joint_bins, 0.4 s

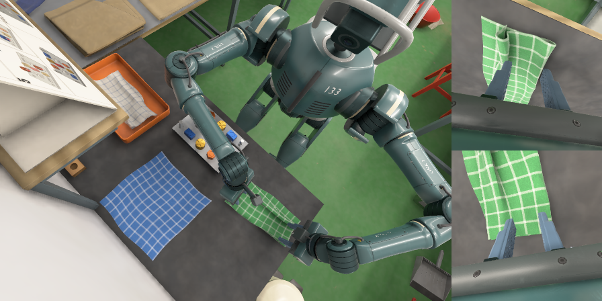R joints 93 17 -95 88 -79 68 -21, 463 46 49, -3 34 -94, 100 0 -3, 35. L joints 107 56 -113 97 -63 71 -55, 462 236 52, -7 -35 -94, 100 1 -7, 44. Torso joints 255. Base. Camera 672 -6 800, -37 -10 -92, -60 78 16

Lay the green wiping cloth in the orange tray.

126 122 131 106 135 135 109 102 128 126 128 128 121 121 134 102 128 128 128 128
